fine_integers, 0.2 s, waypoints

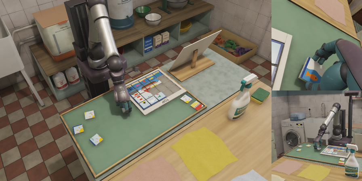R 517 -77 51, 1 -1 -100, 95 -32 1, 45, tips 15 16 124, 23 77 125, 6 76 125, -10 41 59, -21 40 54. Base. Camera 1216 -446 950, -60 37 -70, 57 82 -5
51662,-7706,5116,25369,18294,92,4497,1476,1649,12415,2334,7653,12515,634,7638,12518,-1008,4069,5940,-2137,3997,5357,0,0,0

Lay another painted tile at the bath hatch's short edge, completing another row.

49082,2606,7116,24601,19769,-168,3084,1619,3307,12144,2266,6826,12407,612,6694,12301,-1009,4201,5690,-2159,4161,5067,-56,-29,-2
